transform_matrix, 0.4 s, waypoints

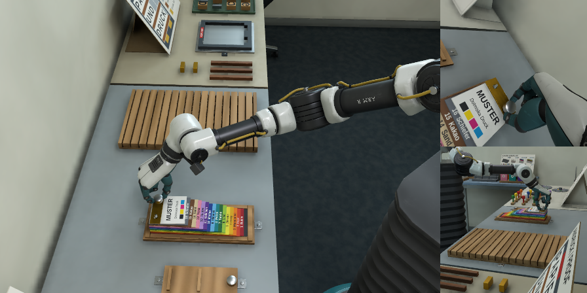R 456 -601 884, 0 0 -100, 98 -17 0, 10, tips 16 29 125, 15 65 126, 7 45 70, -10 42 62, -21 41 56. Base. Camera 747 58 1853, -41 -54 -74, -79 61 0
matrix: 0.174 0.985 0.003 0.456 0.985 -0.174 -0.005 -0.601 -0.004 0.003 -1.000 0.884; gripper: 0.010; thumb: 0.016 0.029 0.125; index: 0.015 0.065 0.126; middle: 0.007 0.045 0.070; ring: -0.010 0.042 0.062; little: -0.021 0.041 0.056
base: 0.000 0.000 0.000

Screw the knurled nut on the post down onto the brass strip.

matrix: 0.174 0.985 0.002 0.455 0.985 -0.174 -0.004 -0.600 -0.004 0.003 -1.000 0.885; gripper: 0.012; thumb: 0.004 0.030 0.125; index: 0.027 0.066 0.126; middle: 0.006 0.045 0.070; ring: -0.010 0.042 0.061
